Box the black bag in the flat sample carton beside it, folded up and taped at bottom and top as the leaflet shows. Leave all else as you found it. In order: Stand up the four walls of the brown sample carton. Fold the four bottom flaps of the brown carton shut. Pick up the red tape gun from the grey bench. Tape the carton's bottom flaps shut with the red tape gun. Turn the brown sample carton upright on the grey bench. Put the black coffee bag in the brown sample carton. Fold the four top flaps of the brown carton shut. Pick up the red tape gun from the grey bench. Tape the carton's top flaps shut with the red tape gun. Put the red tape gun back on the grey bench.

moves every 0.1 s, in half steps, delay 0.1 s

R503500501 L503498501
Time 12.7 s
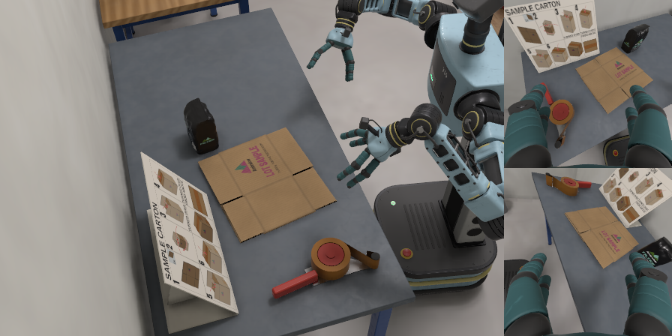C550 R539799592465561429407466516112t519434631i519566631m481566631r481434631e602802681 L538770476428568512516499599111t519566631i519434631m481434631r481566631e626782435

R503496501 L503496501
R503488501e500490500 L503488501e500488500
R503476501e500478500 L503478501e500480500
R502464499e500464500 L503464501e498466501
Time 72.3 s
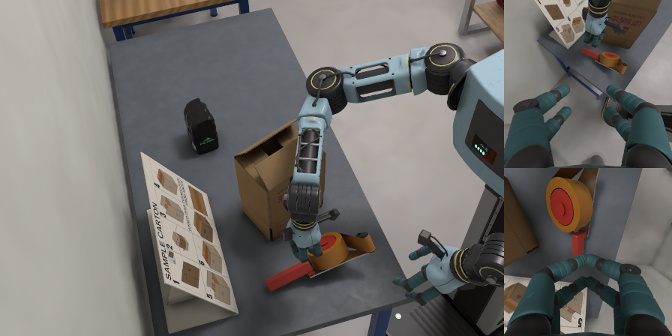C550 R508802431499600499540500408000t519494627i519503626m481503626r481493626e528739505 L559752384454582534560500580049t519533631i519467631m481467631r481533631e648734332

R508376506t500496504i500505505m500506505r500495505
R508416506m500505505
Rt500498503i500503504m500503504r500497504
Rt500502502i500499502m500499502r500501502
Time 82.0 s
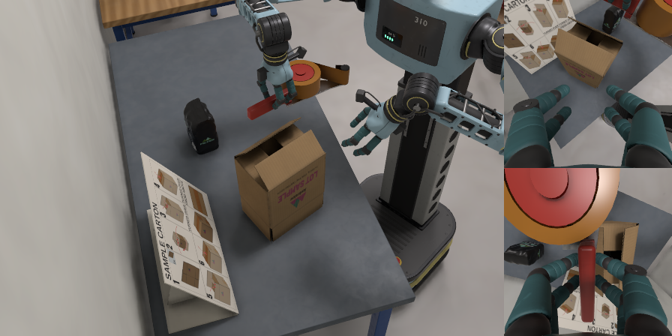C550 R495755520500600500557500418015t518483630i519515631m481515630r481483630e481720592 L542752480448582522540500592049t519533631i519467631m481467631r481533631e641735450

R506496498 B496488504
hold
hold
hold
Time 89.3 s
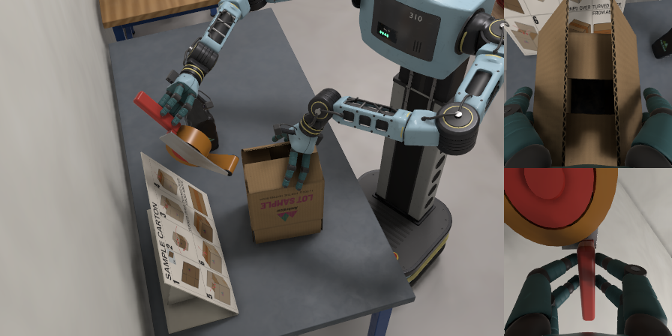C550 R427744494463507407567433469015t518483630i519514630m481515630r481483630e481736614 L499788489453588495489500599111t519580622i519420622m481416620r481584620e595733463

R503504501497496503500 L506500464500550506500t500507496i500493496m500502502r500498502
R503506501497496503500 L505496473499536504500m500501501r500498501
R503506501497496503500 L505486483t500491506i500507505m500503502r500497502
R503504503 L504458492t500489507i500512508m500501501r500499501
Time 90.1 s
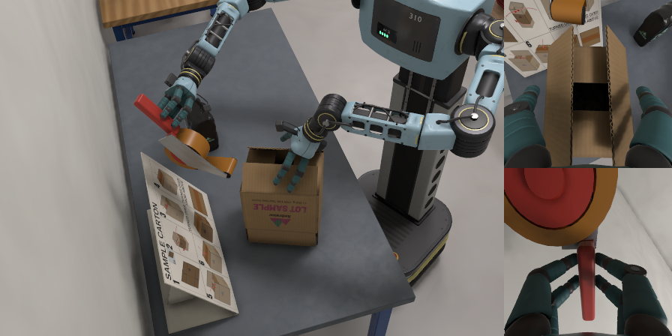C550 R426746494467504406571435473015t518483630i519514630m481515630r481483630e481735614 L500777484451587508516500599111t519568629i519431629m481416620r481585619e602729458

R504502501499498503500 L520420497t500490502i500510502
R504502501499498503500 L516442498t500487501i500514501
R505506502499496503500 Lt500488500i500513500
R506508504 Lt500489500i500512500
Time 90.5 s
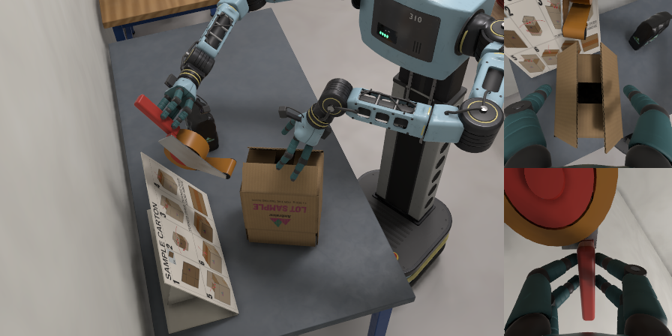C550 R426747494468503405572436474015t518483630i519514630m481515630r481483630e481735613 L502767484451587508516500599094t519554632i519444631m481416620r481585619e603725458

R504508505499496503500 Lt500490500i500511500
R504508505501496502500 Lt500494500i500510501m500511506r500489506
R505508502501494502500 L504498501i500504500m500505503r500495503
R505508502501494502500 Lt500498500i500502500m500512508r500488508
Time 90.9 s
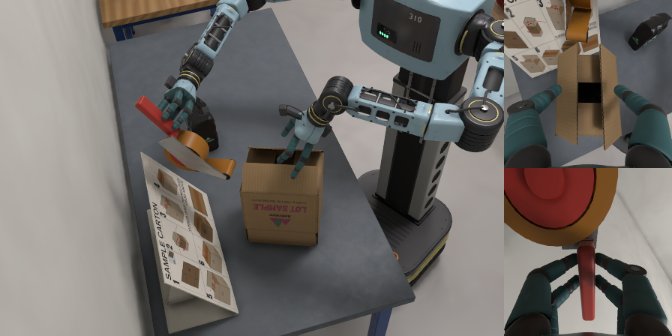C550 R426749495470502405574437475015t518483630i519514630m481515630r481483630e481735613 L502766484451587508516500599070t519544631i519457632m481420622r481581622e603724457

R505508502499494503500 Lm500511507r500488508
R506508504499496503500 Lm500511507r500488508
R506510504499496503500 Lm500512505r500487505
R506510504501496502500 Lm500512502r500486502
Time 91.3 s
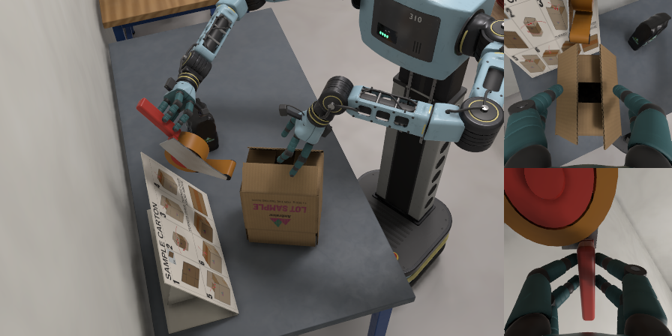C550 R426751495473502404576438478015t518483630i519514630m481515630r481483630e480734613 L502766484451587508516500599068t519542631i519458631m481432630r481569630e603724457

R506508504501496502500 Lm500512501r500488501
R504508505501496502500 Lm500511500r500489500
R504508505499494503500 Lm500511500r500489500
R503508503499494503500 Lm500511500r500490500
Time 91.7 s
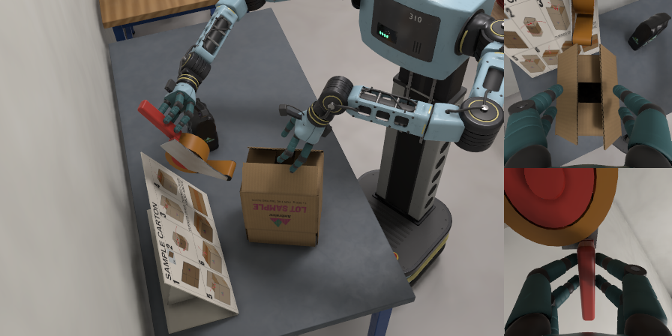C550 R426753496475502403577440479015t518483630i519514630m481515630r481483630e480734613 L502766484451587508516500599068t519542631i519458631m481446632r481554632e603724457

R505508502499494503500 Lm500511500r500490500
R505508502501496502500 Lt500490499i500516499m500513501r500487501
R506508504501496502500 Lt500500499i500501500m500502500r500498500
R506508504501496502500 Lt500502500m500501499r500499499
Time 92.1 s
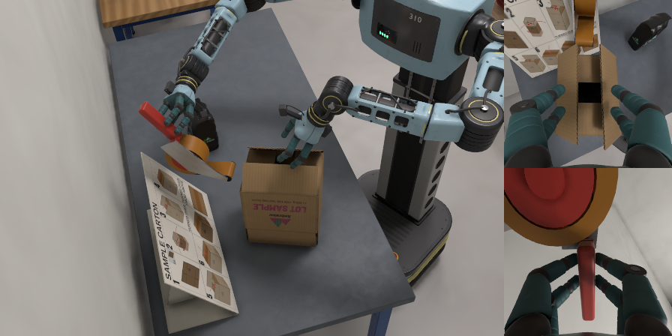C550 R426754496478501402578441482015t518483630i519514630m481515630r481483630e480734612 L502766484451587508516500599057t519537631i519464631m481459632r481541632e603724457

R506508504499496503500 Li500493500
R505504502499496503500
hold
R504498501
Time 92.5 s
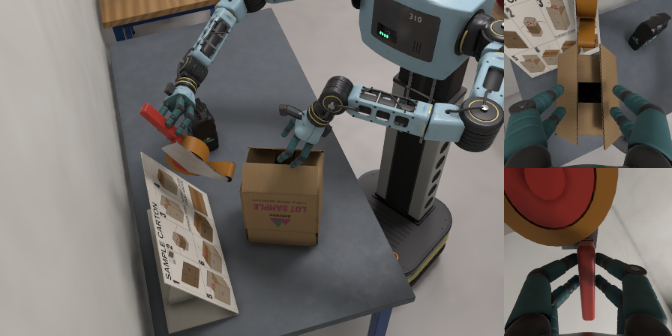C550 R426756497480501402580442483015t518483630i519514630m481515630r481483630e480734611 L502766484451587508516500599067t519542631i519459631m481458631r481542631e603724457

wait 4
R503496501
hold
R503496501
hold
hold
R505500502
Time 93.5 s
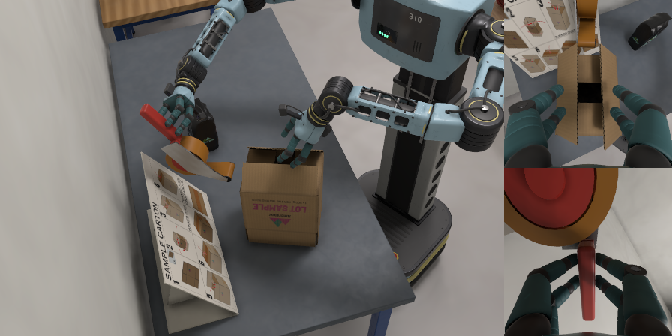C550 R426756497480500402580442484015t518483630i519514630m481515630r481483630e480734611 L502766484451587508516500599067t519542631i519458631m481458631r481542631e603724457

R503504503501498502500 L504500501
R504508505501496502500 L504514501
R504508505499494503500 L504530501
R505508502499494503500 L504544501
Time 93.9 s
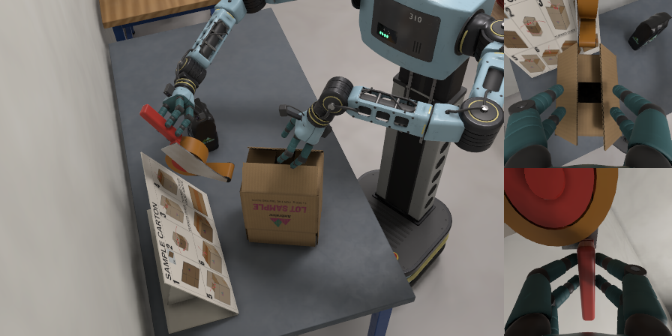C550 R426757497482501402581443485015t518483630i519514630m481515630r481483630e480735611 L502767484451587508516500599067t519542631i519458631m481458631r481542631e603725457

R505508502 L504550501
L504554501
L504554501
L504552501
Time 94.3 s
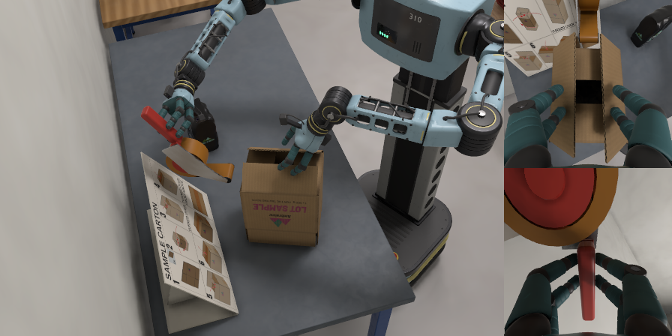C550 R426759497484500401582444486015t518483630i519514630m481515630r481483630e480735610 L502775484451587508516500599067t519542631i519458631m481458631r481542631e603728458

R504498501 L504548501
L504542501e495512504
L504536499m500500501
L504528499r500499501
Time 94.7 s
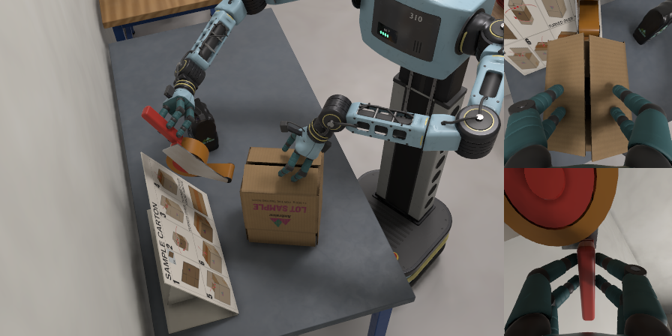C550 R426759498484500401582444487015t518483630i519514630m481515630r481483630e480735609 L502781484451587508516500599067t519542631i519458631m481458630r481542631e603731458

hold
Rt500524489m500465478r500536478
Lm500498501r500501501
Lm500497501
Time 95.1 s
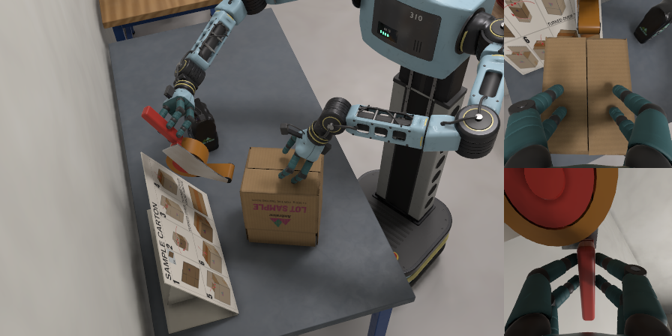C550 R426759498484500401582444487015t518483630i519514630m481515630r481483630e480735609 L502783484451587508516500599067t519542631i519458631m481460631r481541631e603731458

Lr500502501
hold
Lm500496500
Lr500503500
R501498497 Lm500495500
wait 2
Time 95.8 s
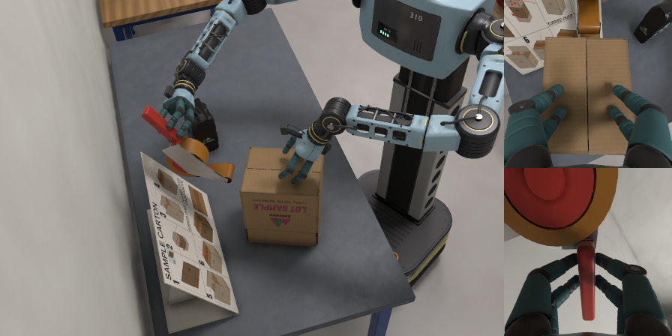C550 R426759498484500401582444487015t518483630i519514630m481515630r481483630e480735609 L502783484451587508516500599067t519542631i519458631m481460631r481541631e603731458

Lm500494500r500504500
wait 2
R502498487499494498500
R505502477500490494500 Lm500493500r500505501
R523512475499490490500 Lr500505500
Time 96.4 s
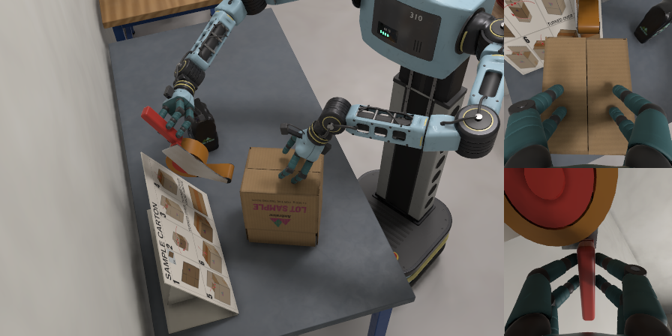C550 R426759497484500401582444487015t518483630i519514630m481515630r481483630e480735608 L502783484451587508516500599067t519542631i519458631m481459631r481541631e603731458

R541520479498494484500 Lm500493499r500506500
R551522488498498482500
R547518494497500480500 Lm500492500
R533510497498500484500 Lm500493500
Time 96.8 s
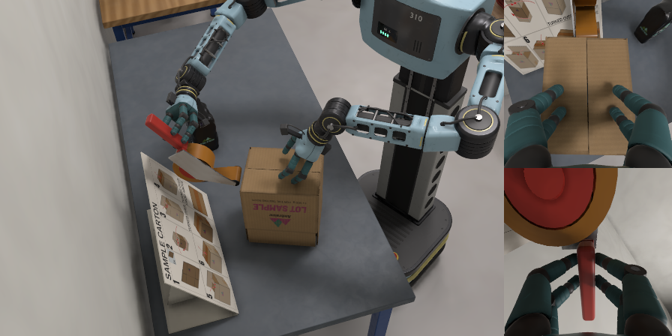C550 R430762494488500401578438491015t518483630i519514630m481515630r481483630e480736606 L502783484451587508516500599067t519542631i519458631m481458631r481541631e603731458

Lm500494500
Rt501526488i499467477r499535478 Lr500506500
R509498497 Lm500495500
Ri499468478m499464477r499535478
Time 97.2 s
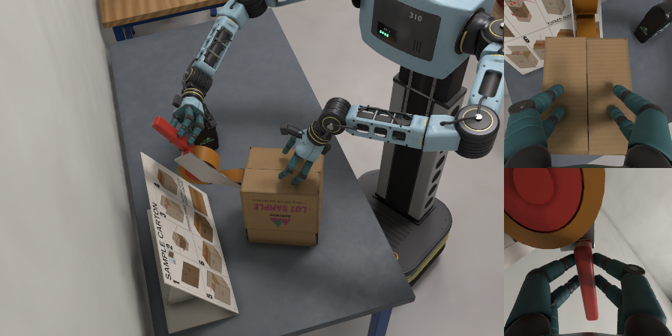C550 R433764494488500401575434491015t518480631i519511630m481515630r481484630e481737608 L502783484451587508516500599067t519542631i519458631m481456631r481541631e603731458

Lm500496501
R508496497
R508492497
R508486497 Lm500497501r500506501
R508470497
R508452497 Lm500497500r500507500
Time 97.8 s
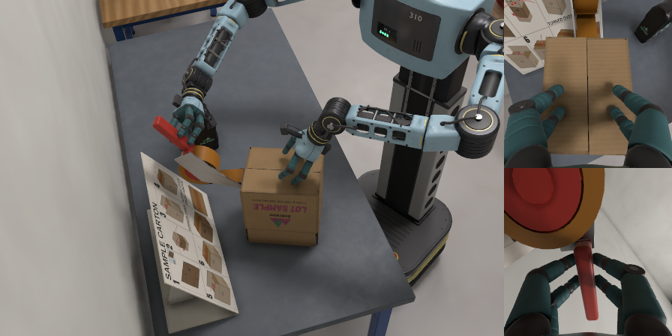C550 R433763493488500401575435491015t518480631i519511630m481515630r481484630e481737608 L502783484451587508516500599067t519542631i519458631m481457631r481542631e603731458

R512438498500500500500
R516430498499500504500i499469479m499464477r499535478 Lr500506500
R524430496500498513500
R530434496500498519500
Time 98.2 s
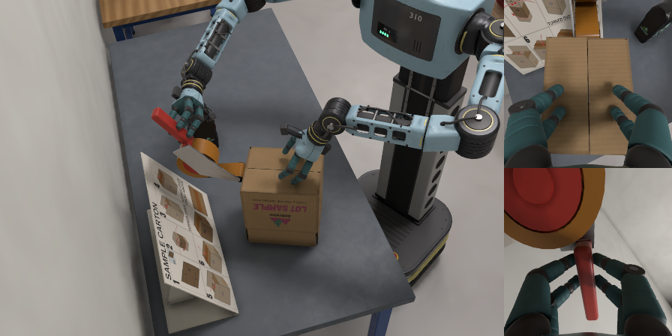C550 R434755493488501401577437490015t518480631i519512630m481515630r481484630e480734610 L502783484451587508516500599067t519542631i519458631m481458631r481543631e603731458

R534442494502498523500
R537450496502500525500
R537456496503500527500t501527487i499468478m499465477r499535478
R538458495502500529500i499466478m499465478r499536478 Lm500497500r500505500
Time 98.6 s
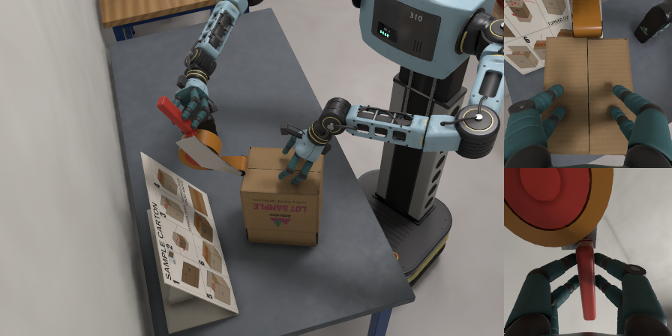C550 R439746493488500401584447490015t518482630i519513630m481515630r481483630e480731614 L502783484451587508516500599067t519542631i519458631m481458631r481543631e603731458

R553456494503498537500i499466477m499464477r499536478
R571456492505498543500
R590460489503498545500
R604466489504500547500
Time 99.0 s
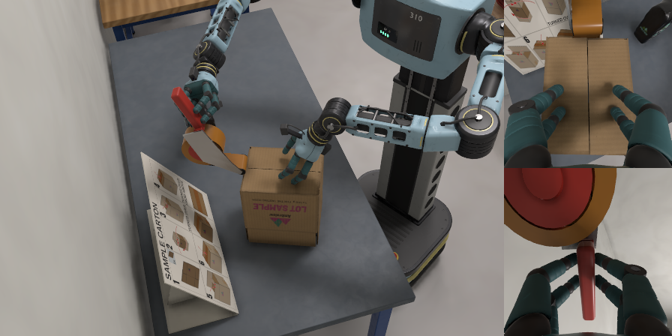C550 R447740492488500401593465489015t519482630i519514630m481515630r481483630e481730617 L502783484451587508516500599067t519542631i519458631m481458631r481543631e603731458

R614476487505500545500 Lr500504500
R621482487505500543500
R621486487503498539500
R614488487502498535500t500524488i499464476m499464477r499536477
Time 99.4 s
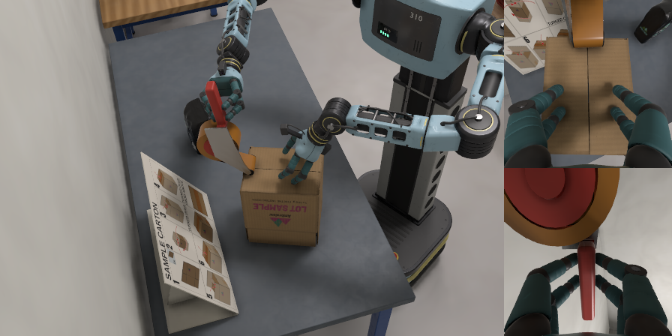C550 R466736489488501401599491488015t519483630i519514630m481515630r481483630e483738620 L502783484451587508516500599067t519542631i519458631m481458631r481543631e603731458

R584492491
Lr500504500
R522498496500500506500
R510500499
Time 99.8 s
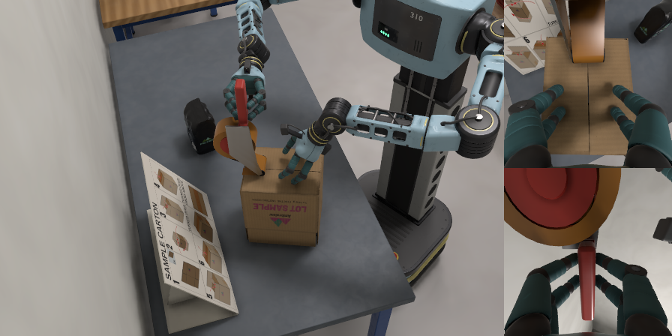C550 R476735488488500401599501488015t519483630i519514630m481515630r481483630e483742619 L502783484451587508516500599067t519542631i519458631m481458631r481543631e603731458

hold
R502500499501500502500 Lr500503500
L502506499
L502490499
R502500499501500502500 L502472499
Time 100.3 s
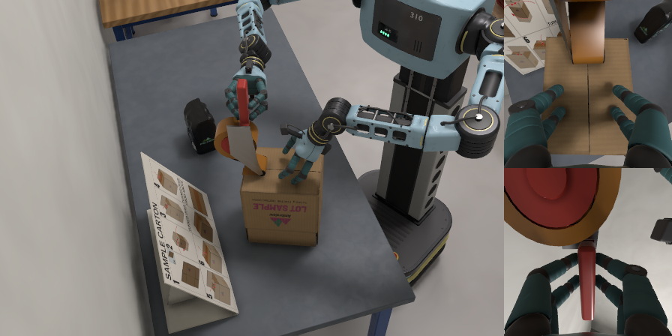C550 R476735488488500401599502488015t519483630i519514630m481515630r481483630e484742619 L502783484451587508516500599067t519542631i519458631m481458631r481543631e603731458

L502460499
R504500501 L504458494t500507500i500493500m500494500r500505500
L502472465499498504500t500514500i500486500m500489500r500511500
L501486430501498508500
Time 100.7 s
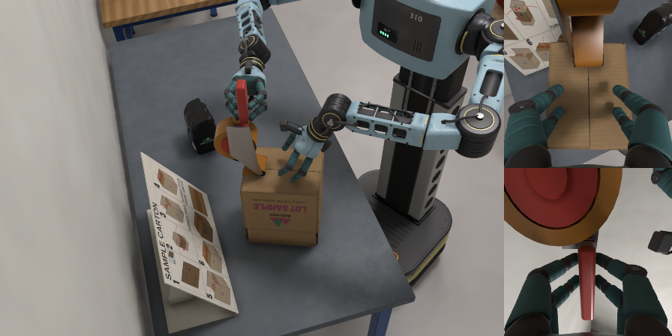C550 R476735488488500401599502488015t519483630i519514630m481514630r481483630e483742619 L502779483451587508516500599070t519543631i519457631m481454631r481546631e603730458

L496496399502496512500
L498504386502496512500
L498504380501494515500r500501500
L498506386500494513500
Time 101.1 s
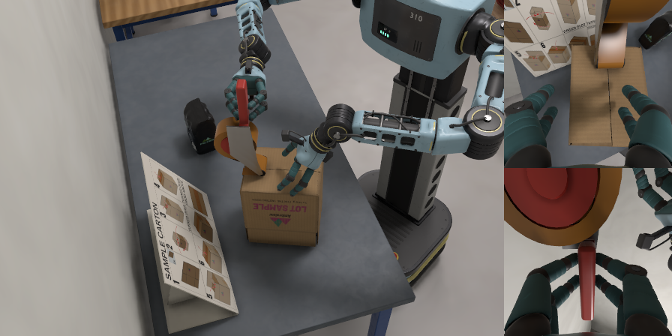C550 R476735488488500401599502488015t519483630i519514630m481514630r481483630e484742619 L501777471447584508514500599094t519555631i519445631m481445631r481555631e607731456

L498518418e508512499
R503500501501500502500 L500532451e501512502
L502546480
L502550493499498503500
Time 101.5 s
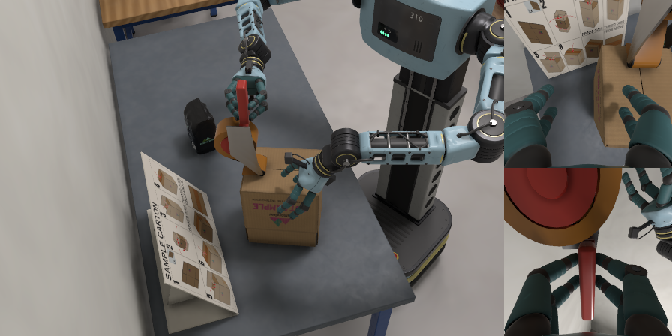C550 R476735488488500401599502488015t519483630i519514630m481514630r481483630e483742619 L501781456442581507512500599094t519556631i519445631m481445631r481556631e609733456

L502538499
Rt500523489i499464476m499465477r499536477
L503524501r500497501
Lr500495502
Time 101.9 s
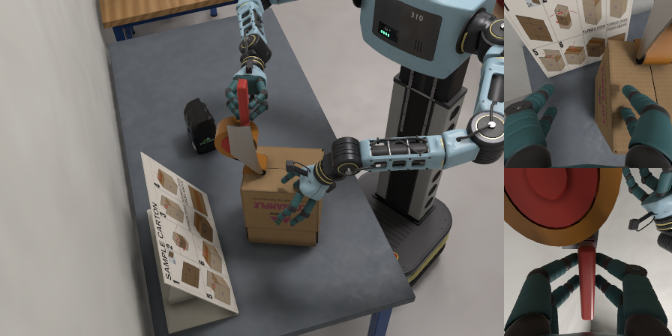C550 R477735488488500401599502488015t519483630i519514630m481514630r481483630e483742619 L501784456441580508511498599094t519556631i519445631m481445631r481560630e609735456

Lr500493502
Lr500491503
R506500498499500504500 Lr500490503
R531498498502500516500 Lr500489503
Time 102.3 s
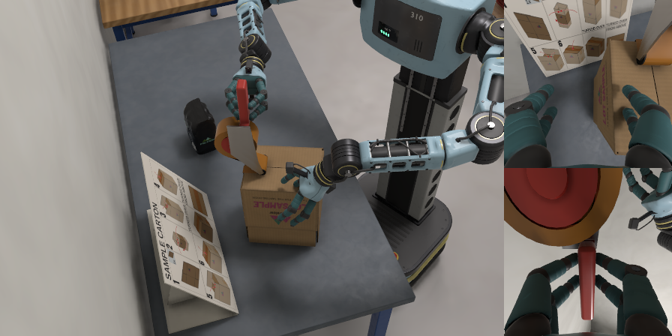C550 R476735488488500401599502488015t519483630i519514630m481514630r481483630e483742619 L501784456441580509511496599094t519556631i519445631m481445631r481561629e609735456

R562496495502502529500 Lr500488504
R592498491505502538500 Lr500487504
R614504485505502543500 Lr500486504
R629510482505500545500
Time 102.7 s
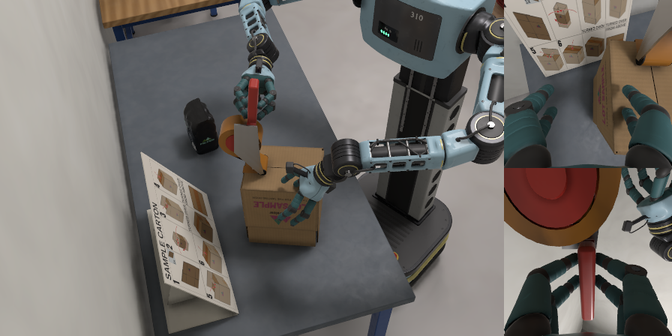C550 R483735488488500401598513488015t519483630i519514630m481515630r481483630e484743618 L501784456442581510511496599094t519556631i519445631m481445631r481560630e609735456

R642516481505500545500 Lr500485503
R650520481505500543500 Lr500484503
R654522479505500538500
R654524479504498535500 Lr500483503
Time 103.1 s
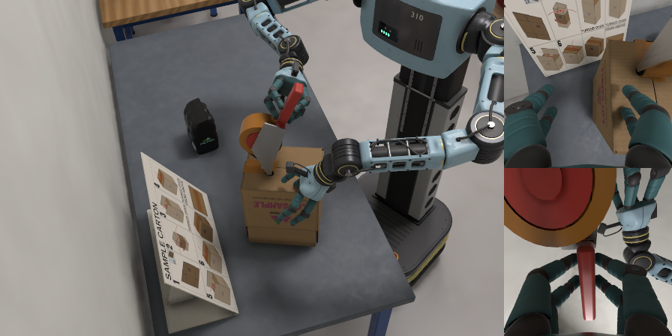C550 R506737485487500401591540488015t519482630i519514630m481515630r481484630e485751607 L501784456442581510511496599094t519556631i519445631m481445631r481559630e609735456

R650522481504498528500
R646522482502498525500 Lr500483504
R643522483504500522500
R633524485504500522500
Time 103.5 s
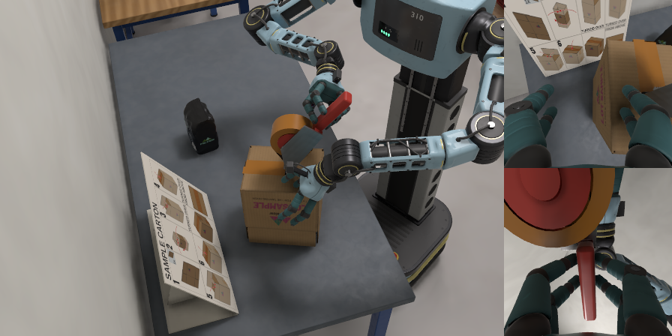C550 R527740482487500401583554489015t518482630i519514630m481515630r481484630e488757596 L501784456442581510511496599094t519556631i519445631m481445631r481557630e609735456

R622526484504500522500t500524489i500466477m500464476 Lr500483503
R608526487504498522500
R596526489504498524500
R583528490504498522500
